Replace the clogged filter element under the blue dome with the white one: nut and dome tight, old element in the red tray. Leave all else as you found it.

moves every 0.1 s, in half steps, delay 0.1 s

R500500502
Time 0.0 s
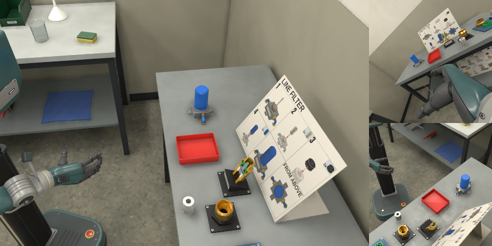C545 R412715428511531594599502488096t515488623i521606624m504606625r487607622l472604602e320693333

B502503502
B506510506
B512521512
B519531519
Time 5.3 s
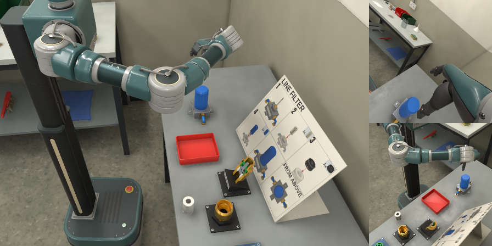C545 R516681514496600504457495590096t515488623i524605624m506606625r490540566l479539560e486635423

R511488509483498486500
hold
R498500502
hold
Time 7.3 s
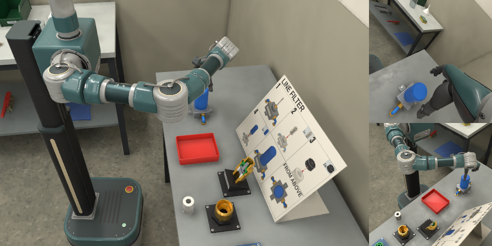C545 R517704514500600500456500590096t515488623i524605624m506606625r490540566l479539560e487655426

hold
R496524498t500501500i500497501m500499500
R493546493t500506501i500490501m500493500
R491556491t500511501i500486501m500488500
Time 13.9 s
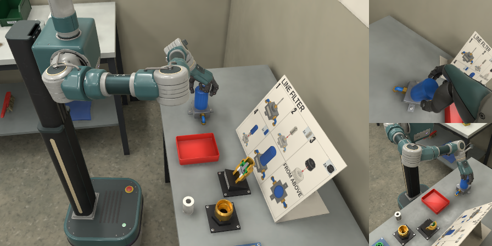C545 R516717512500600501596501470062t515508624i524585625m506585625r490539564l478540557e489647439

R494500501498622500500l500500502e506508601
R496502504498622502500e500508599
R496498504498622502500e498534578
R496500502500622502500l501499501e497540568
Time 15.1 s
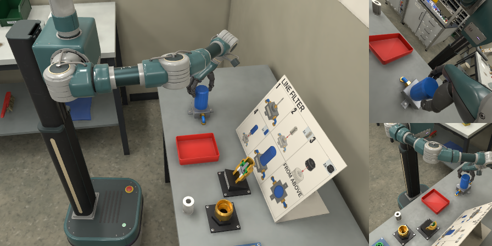C545 R516717513500600500403500477061t515509624i524585625m506585625r490540566l479539560e489658461

R498500498502622498500
R498498498502620498500
R496498500502606500500
R496498500502564500500
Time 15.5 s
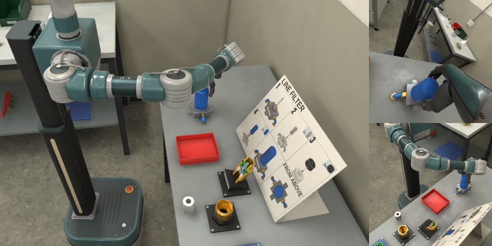C545 R516717512500600499418500557061t515509624i524585625m506585625r490540566l479539560e489658439

hold
hold
hold
R498500502
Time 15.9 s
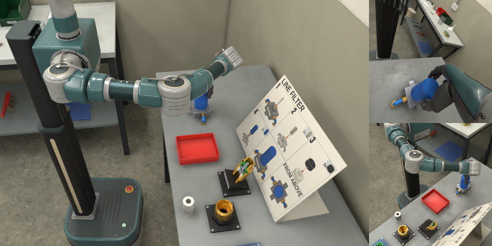C545 R516717512500600500424500565061t515509624i524585625m506585625r490540566l479539560e489658436

Rt500502500i500498500m500499500
Rt500507500i500492500m500493500
Rt500513500i500488500m500488500
Rt500512500i500488500m500488500
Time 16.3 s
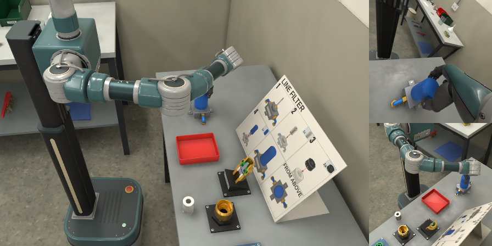C545 R516717512500600500424500565051t515513624i524579625m506579626r490540566l479539560e489658436

Ri500496500m500497499l500500499
Rt502527495i499489498m500491496r500500497l500500498
Rt504542488i498482496m500483494l501500497
R498500502500468500500t504542486i498479495m500481494r500500497
R496500504500424500500t504543486i497476495m499479494r500500497l501501497
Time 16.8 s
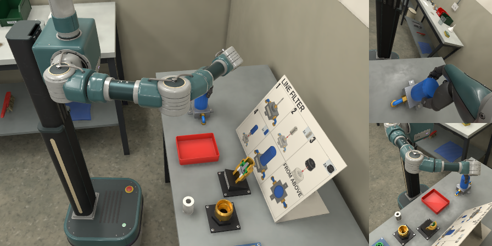C545 R516717512500600500419500559049t515515624i524579625m506579625r490540563l479539557e489658438

R496500504498394500500r500500497
R494500503498386500500r500500497l500500498
R494500503500386500500t503543485r500500497l500500498
R496500502500386500500
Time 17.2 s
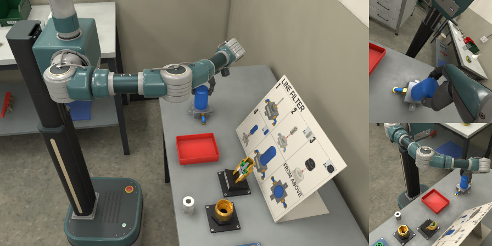C545 R516717512500600500400500495048t517515625i523579625m505578625r490540560l479539554e489658458

R496500502498384500500m501480494r500501498l500501498
R496498502498384500500
R494500501498384500500
R496500502498386500500t501543485r499501499l500501499e498480502
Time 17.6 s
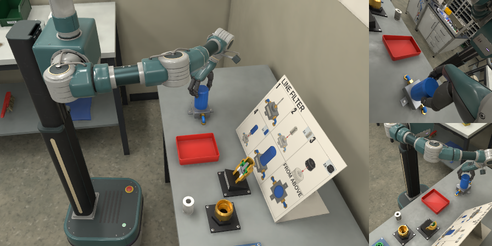C545 R516717512500600501435500424048t517515625i524579625m506578625r490541557l479540552e488653467

R496500502498386500500e502492480
R496500500500386500500e508502465
R496500500500384500500r500502499e507500446
R496500502500384498500
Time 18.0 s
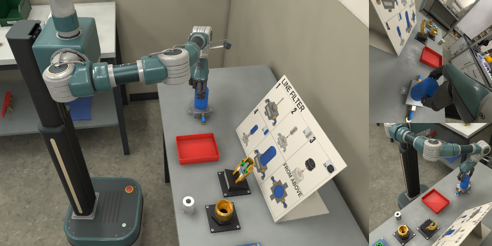C545 R516717512499600500521500402048t517515625i524579625m506578625r490542556l478541551e489652460

R498500502500384498500e499444446
R498500502500386500500
R498500500500386500500e494464415
R498500500500386500500
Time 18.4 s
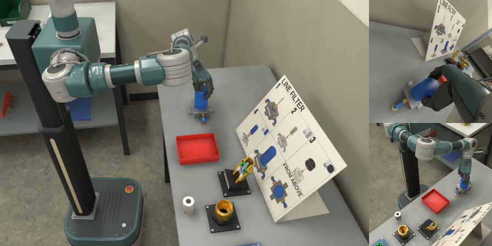C545 R516717513500600500580500440048t515516624i524579626m506579626r490543556l478541551e489643447

R498500500500386500500
R498500502500386500500
R498500502500388500500
R498500502500390500500
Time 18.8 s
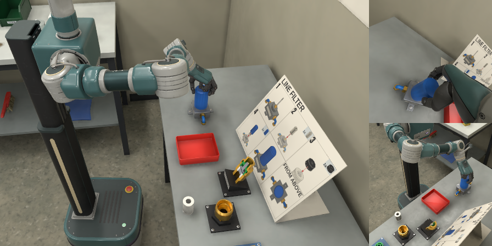C545 R516716512500600499596500527048t515515624i524579626m506579625r490543556l478541551e485641427

R498500502502400502500
R498500500502418502500
R498500502502430500500
R498500502502442500500
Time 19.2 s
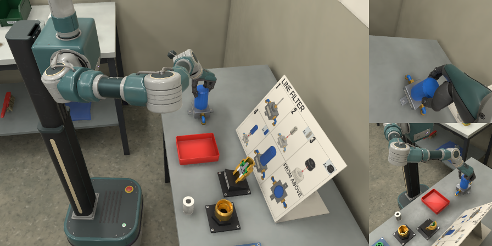C545 R515716512500600499562500579048t515515624i524579625m506579625r490543556l478541551e482640418

R500500502502466500500
R500500502500488500500e500500500
hold
hold
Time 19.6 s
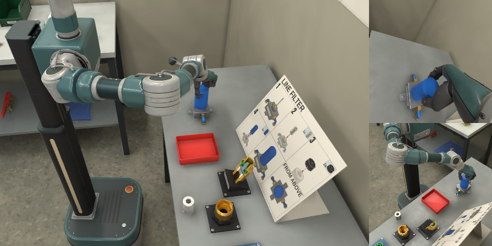C545 R516716512500600500549500587049t515515624i524579626m506578625r490543556l478541551e481640417

R498498502t501529493i499484497m500486496
Rt500507499i500496499m500497499
Rt500499500i500501500m500501500
R498498502500502500500t500499500i499502500m500501500
R498498502500512500500t500499500i499502500m500502500
